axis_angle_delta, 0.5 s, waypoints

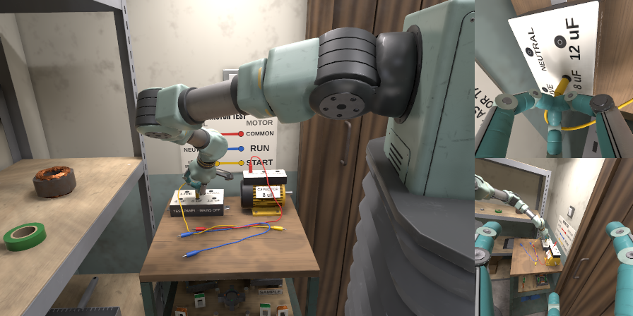R 449 -157 519, 3 100 -9, 95 -6 -29, 142, tips 0 -82 147, 71 41 147, -71 41 147. L 473 634 97, 40 42 -82, -67 -48 -57, 0, tips 0 5 134, 7 -3 135, -7 -2 134. Base. Camera -415 251 558, 91 24 -35, 25 -97 -2

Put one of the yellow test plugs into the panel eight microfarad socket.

right position: 0.0 -0.1 0.0; rotation: -0.70 0.72 0.04 0.1
left position: -0.2 -0.4 -2.6; rotation: -0.72 0.69 -0.04 2.4; gripper: 3.3; thumb: 0.0 -2.3 -2.4; index: -3.1 1.6 -3.9; middle: 3.1 1.6 -3.8
base: 0.0 0.0 0.0
